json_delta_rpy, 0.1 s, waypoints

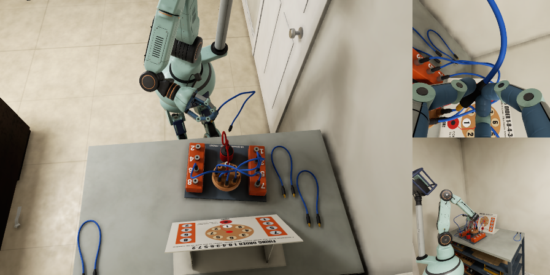R 386 -73 326, 77 60 -22, 59 -54 60, 5, tips 0 -15 145, 4 6 143, -6 6 142. Base. Camera 906 -359 1213, -44 21 -87, 44 90 0

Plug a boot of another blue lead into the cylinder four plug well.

{"arm": {"position": {"x": -0.3, "y": -0.9, "z": -30.6}, "rotation": {"roll": 2.5, "pitch": -0.4, "yaw": -0.5}, "grip": 0.28, "thumb": {"thumb_x": 0.0, "thumb_y": 33.8, "thumb_z": -24.9}, "index": {"index_x": -34.0, "index_y": -24.0, "index_z": -40.0}, "middle": {"middle_x": 31.9, "middle_y": -21.1, "middle_z": -35.0}}, "base": {"forward": 0.0, "left": 0.2, "turn_left": 0.0}}
